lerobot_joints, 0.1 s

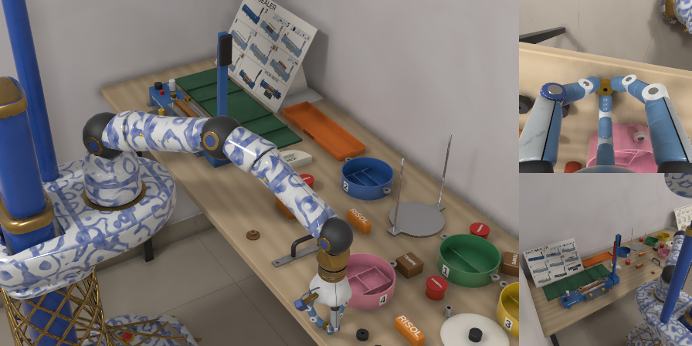R joints 57 69 -20 50 20 64 -144, 323 -571 18, -1 0 -100, 34 94 -1, 15, tips 0 -16 146, 13 8 146, -13 7 146. Torso joints 528. Base. Camera -398 -1483 1245, 42 70 -58, 86 -51 0
{"j1.pos": 56.7, "j2.pos": 68.6, "j3.pos": -20.5, "j4.pos": 50.2, "j5.pos": 20.5, "j6.pos": 64.0, "j7.pos": -143.6, "grip.pos": 11, "thumb_x.pos": 0.0, "thumb_y.pos": -15.8, "thumb_z.pos": 146.2, "index_x.pos": 13.4, "index_y.pos": 8.0, "index_z.pos": 146.3, "middle_x.pos": -12.9, "middle_y.pos": 7.5, "middle_z.pos": 146.1, "t1.pos": 528.5, "forward.pos": 0.0, "left.pos": 0.0, "turn_left.pos": 0.0}

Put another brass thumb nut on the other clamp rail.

{"j1.pos": 56.7, "j2.pos": 68.5, "j3.pos": -20.5, "j4.pos": 50.3, "j5.pos": 20.5, "j6.pos": 64.0, "j7.pos": -143.6, "grip.pos": 0, "thumb_x.pos": 0.0, "thumb_y.pos": -8.1, "thumb_z.pos": 142.8, "index_x.pos": 3.0, "index_y.pos": 1.4, "index_z.pos": 141.0, "middle_x.pos": -2.6, "middle_y.pos": 1.0, "middle_z.pos": 140.8, "t1.pos": 528.5, "forward.pos": 0.0, "left.pos": -0.1, "turn_left.pos": 0.0}
